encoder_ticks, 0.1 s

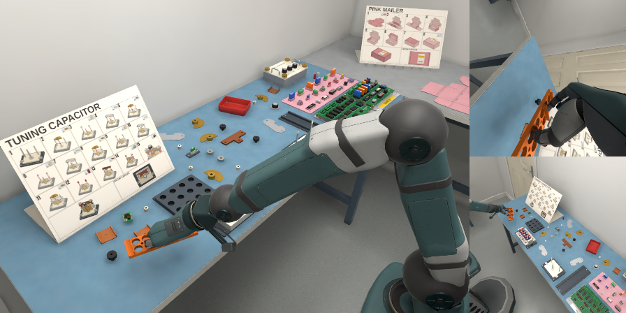R joints -18 18 117 -6 -52, 617 160 105, 52 -33 -79, 54 84 0, 28, tips 15 17 124, 15 77 126, 6 44 64. Torso joints 564. Base. Camera 183 582 797, 40 -69 -60, -85 -52 3
1846,2249,3376,1983,1451,28,15,17,124,15,77,126,6,44,64,564,0,0,2048

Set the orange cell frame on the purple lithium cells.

1847,2220,3361,2028,1450,14,16,35,121,17,60,123,6,45,63,564,0,0,2048
